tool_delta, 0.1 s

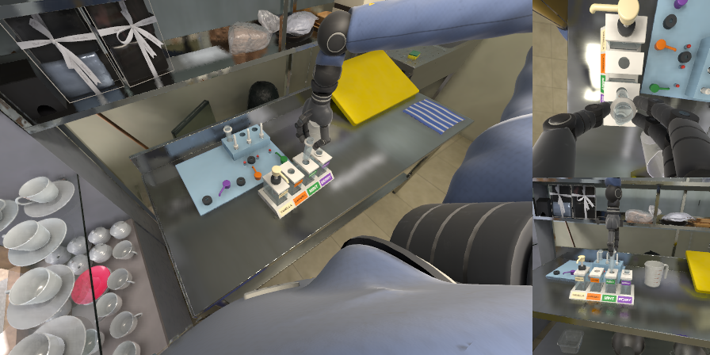R 169 548 578, 0 100 0, -61 0 79, 34, tips 0 -28 177, 15 28 178, -15 28 178. Head -24 53. Camera 807, 0 80 59, 100 0 0

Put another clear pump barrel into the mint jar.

R501499519500500500485t500508497i500494498m500494498 E500500
